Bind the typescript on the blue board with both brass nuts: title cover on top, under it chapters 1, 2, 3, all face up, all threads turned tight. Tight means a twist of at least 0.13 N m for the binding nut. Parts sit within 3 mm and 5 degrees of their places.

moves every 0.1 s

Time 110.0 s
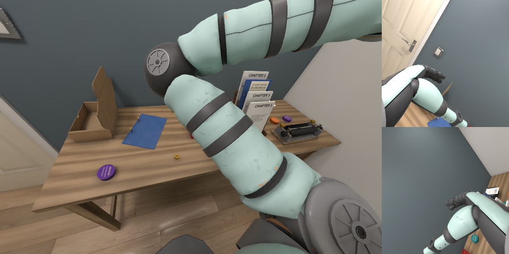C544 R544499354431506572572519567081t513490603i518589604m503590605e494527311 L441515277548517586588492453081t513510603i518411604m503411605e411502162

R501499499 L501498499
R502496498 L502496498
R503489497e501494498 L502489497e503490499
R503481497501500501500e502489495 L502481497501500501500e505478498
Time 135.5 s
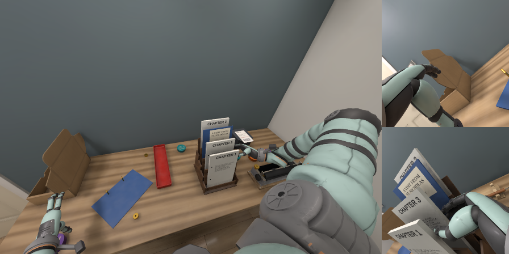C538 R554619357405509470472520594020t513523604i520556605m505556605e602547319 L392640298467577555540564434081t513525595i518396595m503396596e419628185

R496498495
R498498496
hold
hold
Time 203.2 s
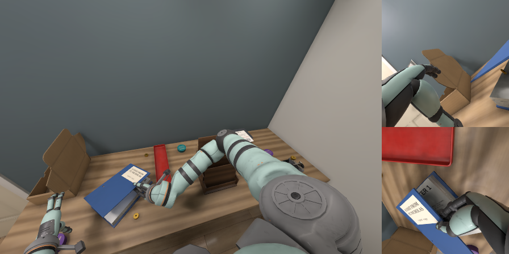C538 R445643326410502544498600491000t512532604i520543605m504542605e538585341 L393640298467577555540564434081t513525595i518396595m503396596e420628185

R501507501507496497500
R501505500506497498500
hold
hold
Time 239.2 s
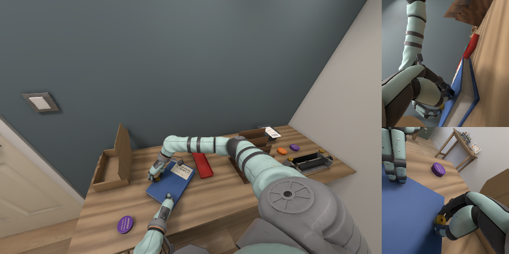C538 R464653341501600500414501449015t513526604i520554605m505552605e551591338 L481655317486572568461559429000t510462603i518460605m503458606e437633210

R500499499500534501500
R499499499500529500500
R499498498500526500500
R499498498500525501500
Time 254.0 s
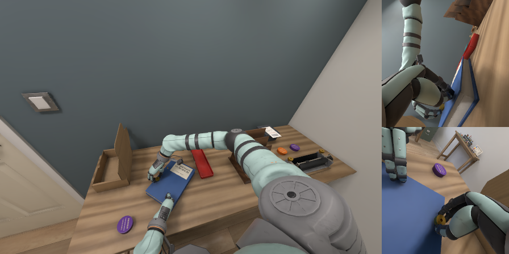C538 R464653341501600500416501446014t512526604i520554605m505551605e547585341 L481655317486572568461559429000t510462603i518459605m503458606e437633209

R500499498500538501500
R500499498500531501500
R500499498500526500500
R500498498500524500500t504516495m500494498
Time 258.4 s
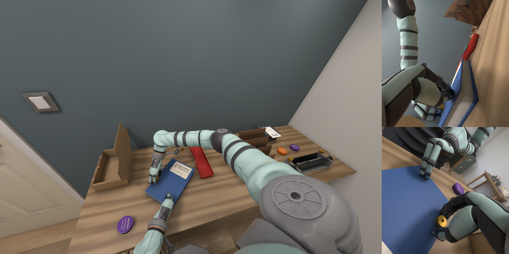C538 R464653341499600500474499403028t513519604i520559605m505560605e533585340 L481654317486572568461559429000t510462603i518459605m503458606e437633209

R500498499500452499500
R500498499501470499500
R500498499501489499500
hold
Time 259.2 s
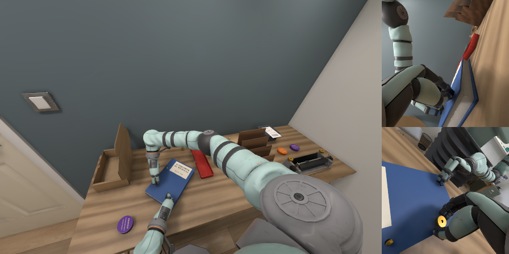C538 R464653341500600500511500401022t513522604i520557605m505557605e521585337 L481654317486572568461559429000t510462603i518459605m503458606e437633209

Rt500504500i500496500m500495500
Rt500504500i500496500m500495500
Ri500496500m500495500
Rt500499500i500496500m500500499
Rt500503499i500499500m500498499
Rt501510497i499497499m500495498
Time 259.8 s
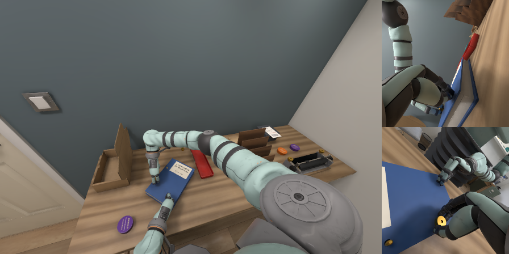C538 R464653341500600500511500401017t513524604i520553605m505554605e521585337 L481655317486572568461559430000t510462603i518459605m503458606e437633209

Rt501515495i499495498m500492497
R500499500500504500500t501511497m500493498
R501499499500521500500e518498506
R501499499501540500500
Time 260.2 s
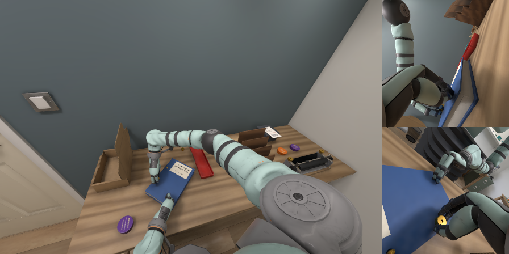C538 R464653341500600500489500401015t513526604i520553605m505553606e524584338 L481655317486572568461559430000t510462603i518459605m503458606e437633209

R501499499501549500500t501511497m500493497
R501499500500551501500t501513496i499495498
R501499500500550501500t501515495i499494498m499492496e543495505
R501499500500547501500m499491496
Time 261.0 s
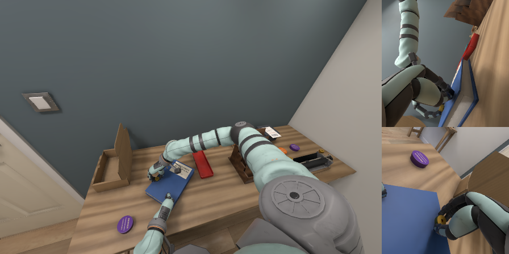C537 R464653341501600500403501475014t514526604i520553605m505553605e551578343 L481655317486572568461559430000t510462603i518459605m503458606e437633210

R500498499500520501500
R501499499500519500500
R500499499500520500500t499510497i499495498m500495498
R500499499500521500500
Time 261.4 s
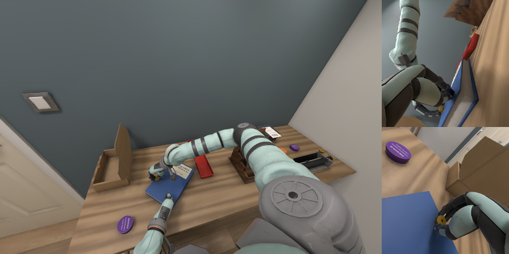C538 R464653341500600500400500509015t513526604i520553605m505553605e554579343 L481655317486572568461559429000t510462603i518459605m503458606e437633210

R500499500500523500500
R501499500500526500500i500495499m500494498
R500499500501530500500
R500499500501532500500i499494499
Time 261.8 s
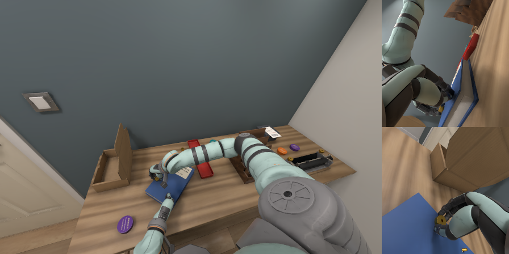C537 R464653341500600500412500548015t513526604i521553605m505553605e556588339 L481655317486572568461559430000t510462603i518459605m503458606e437633210

R500498500500535500500t500511497
R500499500500537500500t500510497i499495499
R500499500501539500500e480524488
R500499500501540500500
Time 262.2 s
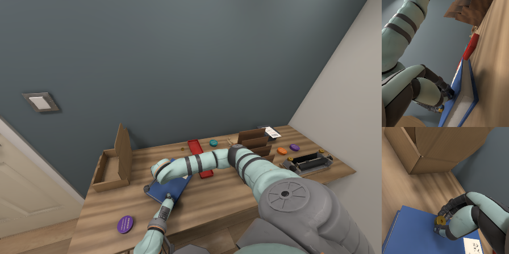C537 R464653341500600499452500588015t513525604i520552605m505552605e550599334 L481655317486572568461559429000t510462603i518459605m503458606e437633210

R500499500501541500500t501511497m500495498
R501498500501542499500t501513496
R501498500501543499500t501514496m500494498e467529472
R500498499501539500500t501513496m500495498e467529466
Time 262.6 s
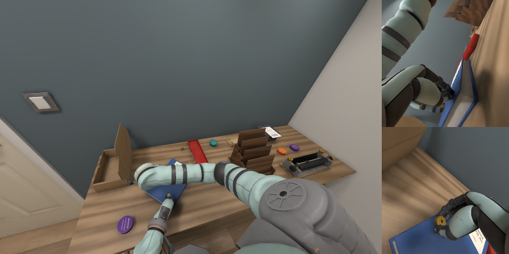C537 R464653341499600499513501599015t512525604i520552605m505552605e538611324 L481655317486572568461559429000t510461603i518459605m503458606e437633210

R501499499501524499500t501512497
Rt502512497
Rt502511497
R501498500501500500500t502512497
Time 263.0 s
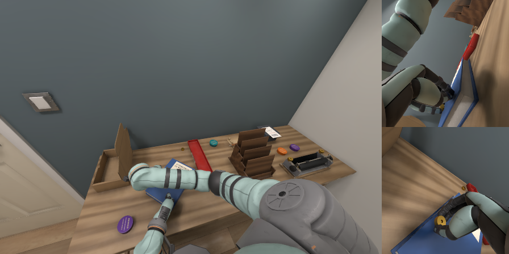C537 R464653341500600500527500596015t512525604i521552605m506553605e532616317 L481655317486572568461559430000t510462603i518459605m503458606e437633210

Rt502514496i498495498m499494498
Rt502511497i499496498m500495498
R500499500500498500500t501504499i500499499m500498499
R500499500500493500500t500499500i501500500m500501500
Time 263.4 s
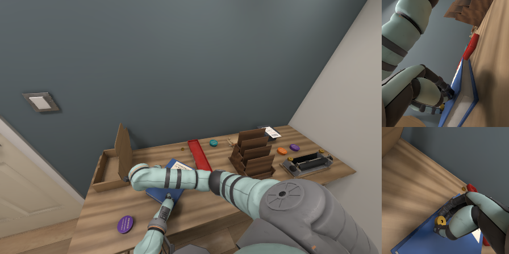C537 R464653341500600500524500597016t513525604i520553605m505553605e532616318 L481655317486572568461559430000t510462603i518459605m503458606e437633210

R500498500500476500500t500498500i500501501m500502500
R500499500500458500500t500498500i500502501m500502500
R500499500499449500500t500498500i500503500m500502500
R501499500499447500500t499496500i500505500m500505500
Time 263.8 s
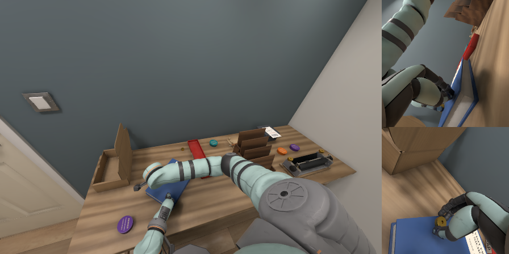C538 R463653341501600500473500596020t513522605i521554605m505555605e544605330 L481655317486572568461559430000t510462603i518459605m503458606e437633210

R501498499499449501500t500495500i500505500e532462524
R501498499499451501500t500496500
R500498499499454500500t500499500i499502500
R500498499499458500500
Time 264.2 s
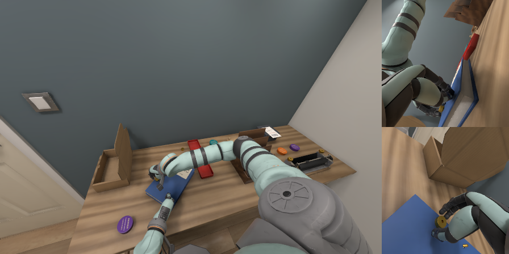C538 R463653341501600501411500546029t513518604i520559605m505559605e554591338 L481655317486572568461559429000t510462603i518459605m503458606e437633210

R500498500499462500500
R500498500499466501500
R500498500499471501500
R500498500499474500500
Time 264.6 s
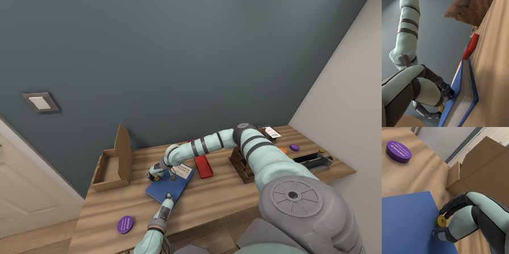C538 R464653341500600500400500500029t513518605i520560605m505560605e553579343 L481655317486572568461559429000t510462603i518459605m503458606e437633209

R500498500499477500500
R500498500500478500500
R500498499500474500500
R500498499500468500500
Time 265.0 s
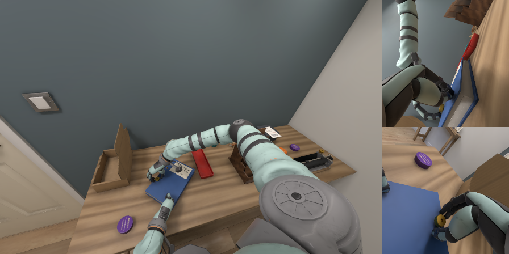C538 R464653341500600501407501463029t513518605i520560605m505560605e549576344 L481655317486572568461559429000t510462603i518459605m503458606e437633209

R499499498500459500500
R499499498499451500500
R499498498499448500500
R499498499500448500500
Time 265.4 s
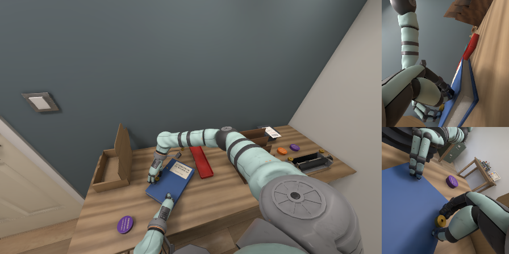C538 R464653341500600500455500411029t513518605i520560605m505560605e538583341 L481655317486572568461559429000t510462603i518459605m503458606e437633209

R500498499500448500500e449500491
R500498499501451499500
R500498499501469499500
R500498499
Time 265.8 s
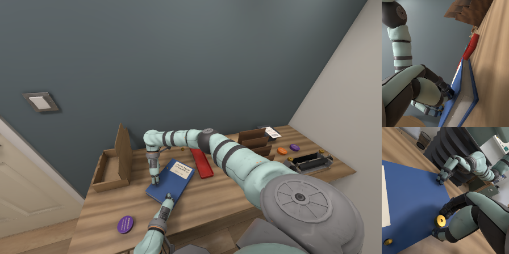C538 R464653341500600499510499401029t513519605i520560605m505560605e521583338 L481655317486572568461559430000t510461603i518459605m503458606e437633209

hold
hold
hold
Re501508497
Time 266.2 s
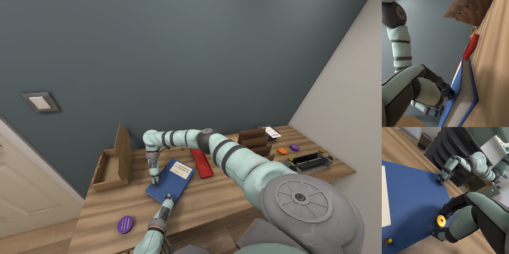C538 R463653341500600500510500401029t513519605i520560605m505560605e520583337 L481655317486572568461559429000t510461603i518459605m503458606e437633209

Re503517494
Re502520492
Re501520490
Re499520489
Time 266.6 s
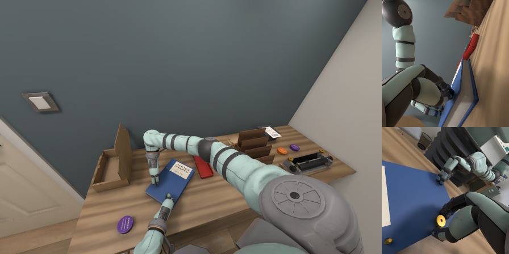C538 R464653341500600500510500401029t513519605i520560605m505560605e521591334 L481655317486572568461559429000t510462603i518459605m503458606e437633209

Re498519489
Re497514491
hold
hold
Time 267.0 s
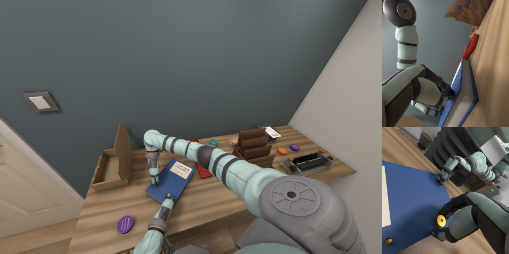C538 R464653341500600500510500401029t513519605i520560605m505560605e521597331 L481654317486572568461559430000t510461603i518459605m503458606e437633209

hold
Rt500505500i500495500m500495500
Rt500506500
Ri500495500m500495500
Rt500505500i500494500m500494500
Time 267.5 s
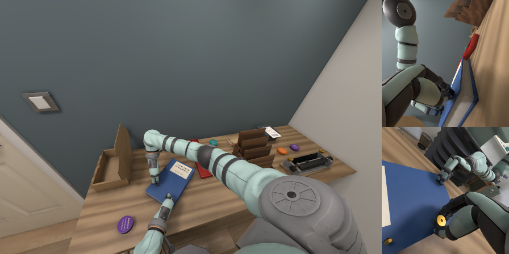C538 R464653341500600500510500401019t513524605i520555606m505555606e521596331 L481654317486572568461559430000t510461603i518459605m503458606e437633209

Rt500504500i500499500m500495500
Rt500501499i500498499m500499499
Rt501507498i499496498m500497498
Rt501511496i499493498m500495497
R500499500500508500500t501511497
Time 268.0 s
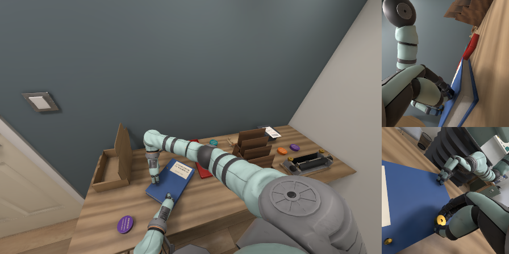C538 R464653341500600500509500400016t513525604i520554605m506553605e521596331 L481654317486572568461559430000t510461603i518459605m503458606e437633209

R501499499500528500500
R501499499501545500500
R501499499500552501500t502512497i499493498
R501499499500553501500t503513496m499495498
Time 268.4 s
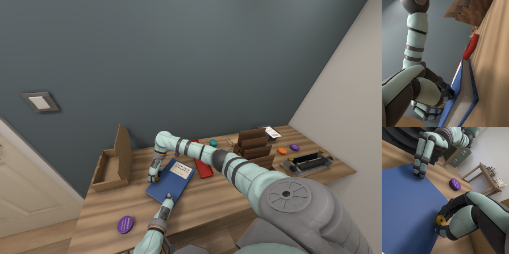C538 R464653341500600500445500416015t511526604i520553605m506552605e536602331 L481654317486572568461559429000t510462603i518459605m503458606e437633209

R501499499500553500500t503515495i499492498m499494498
R500499499500551501500t504515495e539516486
R500499498500547501500
R500498498500543501500i498492497
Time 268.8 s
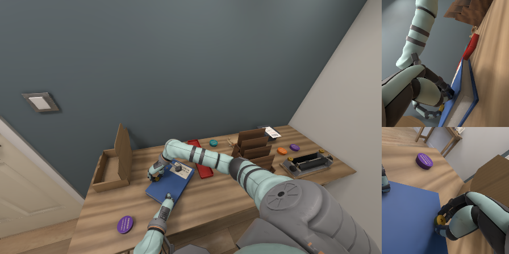C538 R464653341501600500403501474014t511526604i521553605m505551605e552608327 L481655317486572568461559429000t510462603i518459605m503458606e437633209

R499498498500539501500e515514484
R499499498500537501500
R499499498500536500500
R499498498501537500500
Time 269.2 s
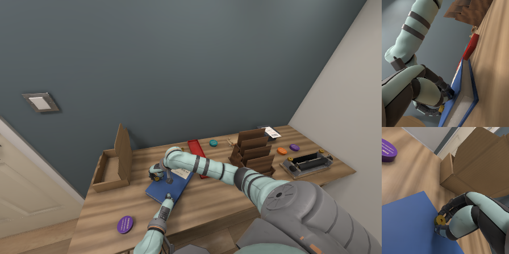C537 R464653341500600500404500529014t511526604i520553605m505551605e557615320 L481655317486572568461559429000t510462603i518459605m503458606e437633210

R498498498501538500500e489525473
R498498498500541500500
R498498498500545500500
R498498499501548500500
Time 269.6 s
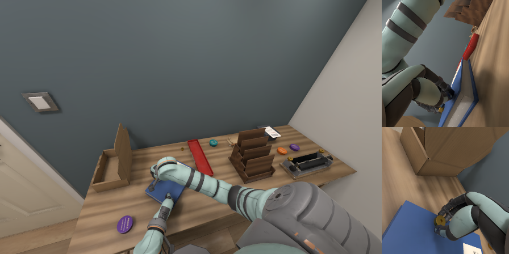C538 R464653341500600499441501581014t511525604i520553605m504551604e550625307 L481654317486572568461559429000t510462603i518459605m503458606e436633210

R498498498501551499500e455517460
R498498498501553499500t505516495m501497499e454507474
R498498499501553499500e452500481
R498498500501545500500
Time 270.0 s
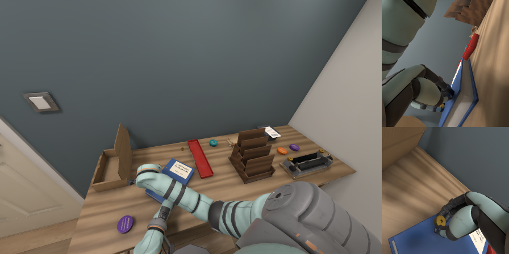C537 R464653341499600499514501599014t511525604i520552605m505551605e531629294 L481654318486572568461559429000t510461603i518459605m503458606e437633210

R498497499501524500500
R498497499501507499500
Rt507516495m500495498
hold
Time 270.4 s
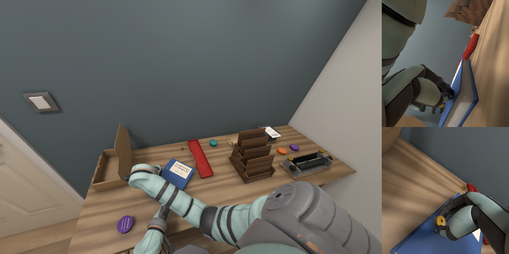C537 R464653341500600500527500596014t511525604i520552605m505551605e524629290 L481654317486572568461559429000t510461603i518459605m503458606e437633210

Rt504510498i499496499m500497499
R499498500500498500500t500502500i500499500m500499500
R498498500500489500500t499499500i500501500m500501500e514499513 L499503499
R498498500500470500500t500499500i500502500m500502500e536497533
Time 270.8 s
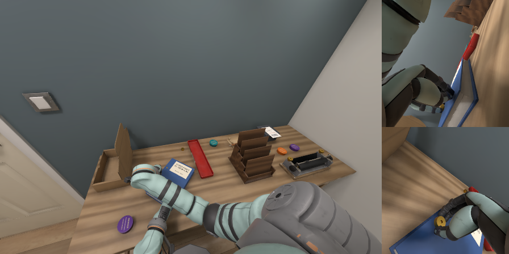C537 R463653342500600500514500599018t510523605i520553605m505553606e527629292 L481655318486572568461559430000t510461603i518459605m503458606e437633210

R499499500500455500500t500499500i500502500m500502500 L500504499
R501500499500450500500t501498500i500503500m500502500e554482550
R501499499499449500500t501496500i500504500m500506500
R501499499498449500500t502496499i500504500
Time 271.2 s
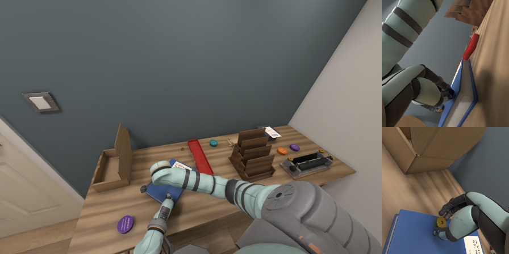C537 R463653341500600501444500583024t511520605i520557605m505557605e548622312 L481655317486572568461559430000t510461603i518459605m503458606e437633210

R501499499499450500500t502498500
R502499499499452500500i500502500
R501498500499455500500
R500498500499459501500
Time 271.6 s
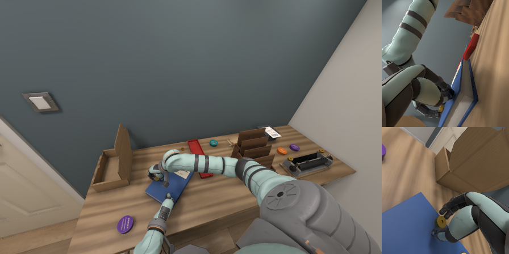C537 R463653341501600501406500535028t513518605i520559605m505559605e558608326 L481655317486572568461559430000t510461603i518459605m503458606e437633210

R501498500499462500500
R501498500499463500500
R500498500499462500500
R500499500499459500500e480493508
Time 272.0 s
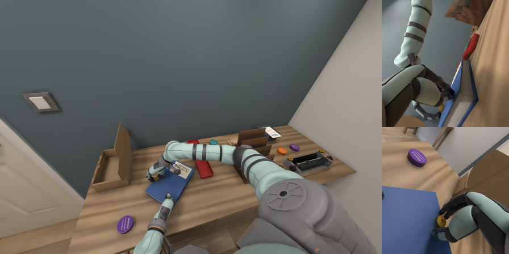C537 R464653341501600501404501472029t513518605i520559605m505559605e556598334 L481655317486572568461559430000t510461603i518459605m503458606e437633209

R500499500499456500500
R500498500499452500500
R499497499500450500500
R499498499500450500500
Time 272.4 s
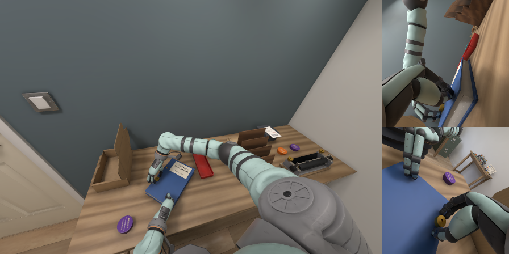C538 R464653341500600500447500415029t513518605i520559605m505559605e542596336 L481655317486572568461559430000t510461603i518459605m503458606e437633209

R500499499500450500500
R500498499500450500500
R500498499500450499500
R501498499501449499500
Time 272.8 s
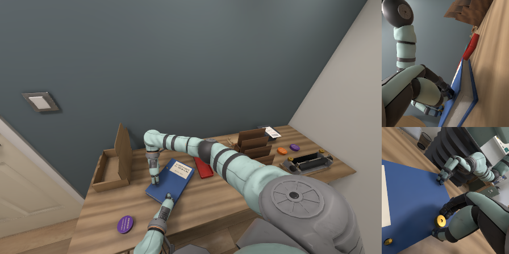C538 R464653341499600499520499402029t513518605i520559605m505559605e521592334 L481655317486572568461559430000t510461603i518459605m503458606e437633209

R501499500501449499500
R500499500501450499500
R500498500501458499500e479492490
R501498500501477499500
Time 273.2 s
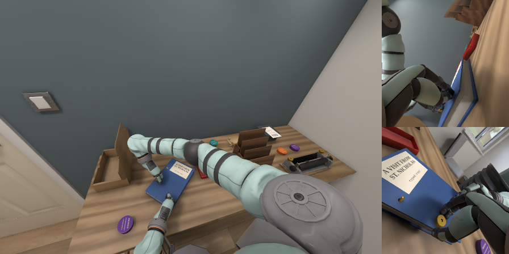C537 R464653341500600499576499435029t513518605i520559605m505559605e508589329 L481655317486572568461559430000t510461603i518459605m503458606e438633209

R501499500501493500500
R501499499501499500500
hold
hold
Rt500506500i500497500m500495500
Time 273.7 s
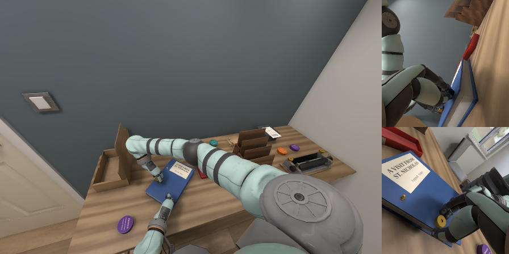C537 R464653341500600500577500436029t513518605i520559605m505559605e508589329 L481655317486572568461559430000t510461603i518459605m503458606e437633209

Ri500496500
Rt500506500m500495500
Rt500505500i500496500m500495500
Rt500505500i500496501m500499500
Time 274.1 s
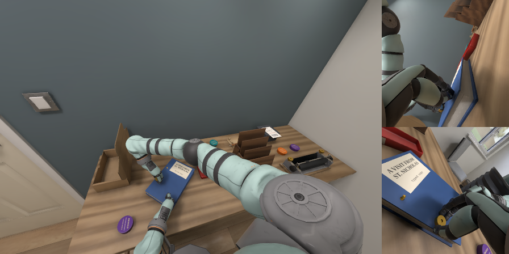C537 R464653341500600500577500436018t513524605i520556605m505555606e508589329 L481655317486572568461559430000t510461603i518459605m503458606e437633209

Rt500500499i500496500
Rt500505498i500499499m500496498
Rt501511496i499497498m500493497
Rt501513496i499496498
Rt501512497
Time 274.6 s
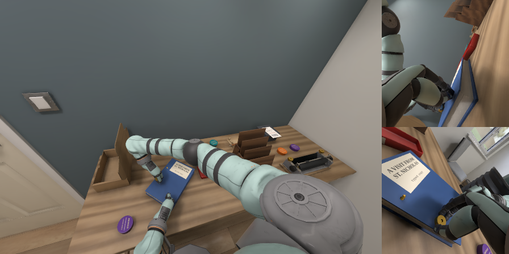C537 R464653341500600500577500436016t513526604i520554605m506554605e508589329 L481655317486572568461559430000t510461603i518459605m503458606e437633209

R501499500500507500500t501511497
R501499500500524500500
R501499500500539500500
R501499500500544500500
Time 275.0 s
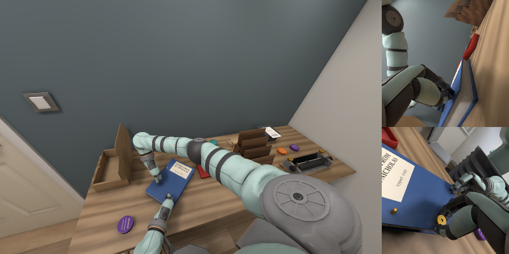C537 R464653341500600500545500411015t512526604i520554605m506554605e511589331 L481655317486572568461559430000t510461603i518459605m503458606e437633209

R501499499500545501500
R501499499500545501500t502512497i499495499m499493498
R501498499500544500500t502513496i499494499m499493498
R501499499500544500500t502515495i499493498m499492497
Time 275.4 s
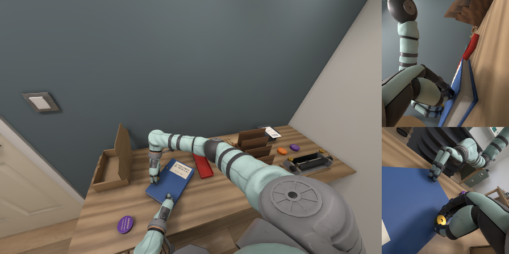C538 R464653341501600501479501402015t512526604i520554605m505553605e527592335 L481655317486572568461559430000t510461603i518459605m503458606e437633209

R501499499500544501500
R500499499500544501500
R500499499500541501500t503515495
R500498499500533501500
